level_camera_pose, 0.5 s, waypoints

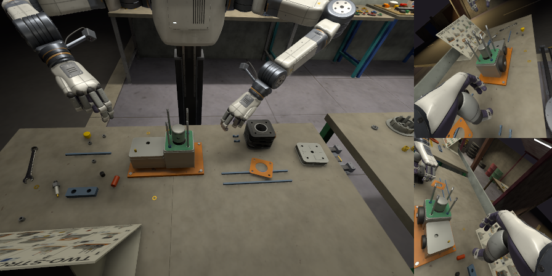R -276 354 425, 13 99 -11, 75 -17 -64, 51, tips 15 13 125, 24 80 126, 6 80 126, -10 40 66, -21 40 60. L 113 495 557, -17 98 10, 72 5 69, 44, tips 15 -17 124, 23 -76 125, 6 -76 126, -10 -40 66, -22 -39 60. Base. Camera 626, 3 72 69, 100 -5 0
R431589356513599489575483436051t500500500i500500500m500500500r500500500l500500500 L528624389483598510572505569044t500500500i500500500m500500500r500500500l500500500 B500500500

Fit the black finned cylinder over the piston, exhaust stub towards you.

R431589356513599489575483436052m500501500l499500499 L546624395515599507595484526044
